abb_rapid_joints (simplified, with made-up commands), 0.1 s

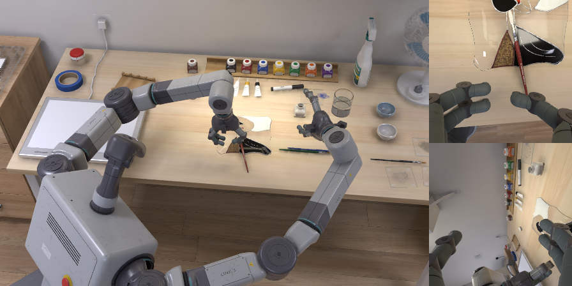R joints 118 27 -73 45 -40 59 -58, 906 -73 255, 34 90 -28, -21 -22 -95, 109, tips 0 -64 146, 12 62 147, -12 62 147. L joints 119 27 -70 76 -100 104 -2, 727 98 83, 12 -1 -99, 66 -75 9, 24, tips 0 21 130, 12 -20 130, -12 -20 130. Torso joints 26. Camera -71 -858 1422, 42 54 -73, 78 -62 -2
T_ROB_R: MoveAbsJ [118.4,26.9,-72.6,45.1,-40.1,59.2,-57.6], v10, fine, tool0;
T_ROB_R: g_MoveTo 109.2;
T_ROB_R: Set_thumb [0.0,-63.8,145.8];
T_ROB_R: Set_index [11.5,62.5,146.5];
T_ROB_R: Set_middle [-11.5,62.5,146.5];
T_ROB_L: MoveAbsJ [119.1,27.2,-70.2,76.2,-99.7,104.3,-1.6], v10, fine, tool0;
T_ROB_L: g_MoveTo 23.6;
T_ROB_L: Set_thumb [0.0,20.9,129.6];
T_ROB_L: Set_index [11.5,-19.8,130.2];
T_ROB_L: Set_middle [-11.5,-19.8,130.2];
Set_torso [25.9];

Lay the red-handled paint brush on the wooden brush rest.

T_ROB_R: MoveAbsJ [119.2,23.0,-74.4,35.4,-39.5,74.8,-70.1], v400, fine, tool0;
T_ROB_R: g_MoveTo 109.6;
T_ROB_R: Set_thumb [0.0,-64.0,145.7];
T_ROB_R: Set_index [11.5,62.7,146.5];
T_ROB_R: Set_middle [-11.5,62.7,146.5];
T_ROB_L: MoveAbsJ [119.5,19.5,-73.2,67.7,-103.1,104.7,6.2], v400, fine, tool0;
T_ROB_L: Set_thumb [0.0,21.1,128.8];
T_ROB_L: Set_index [11.5,-20.0,130.3];
T_ROB_L: Set_middle [-11.5,-20.0,130.3];
